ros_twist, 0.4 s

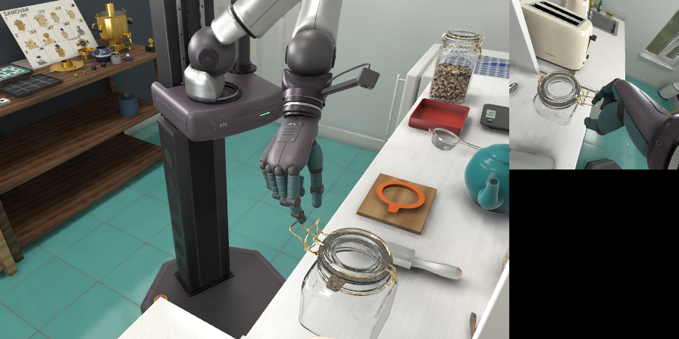R 559 -110 155, 29 11 -95, 35 -94 0, 18, tips 15 23 124, 15 70 125, 6 43 74, -10 40 66, -21 39 60. Base. Camera 929 -456 543, -70 47 -54, 55 83 0

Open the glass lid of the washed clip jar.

twist: {linear: {x: 0.055, y: 0.012, z: 0.044}, angular: {x: -0.78, y: 0.35, z: -0.12}}
gripper: {position: 0.018}
thumb: {thumb_x: 0.000, thumb_y: 0.000, thumb_z: 0.000}
index: {index_x: 0.000, index_y: 0.000, index_z: 0.000}
middle: {middle_x: 0.000, middle_y: 0.000, middle_z: 0.000}
ring: {ring_x: 0.000, ring_y: 0.000, ring_z: 0.000}
little: {little_x: 0.000, little_y: 0.000, little_z: 0.000}
cmd_vel: {linear: {x: 0.000, y: 0.000}, angular: {z: 0.000}}
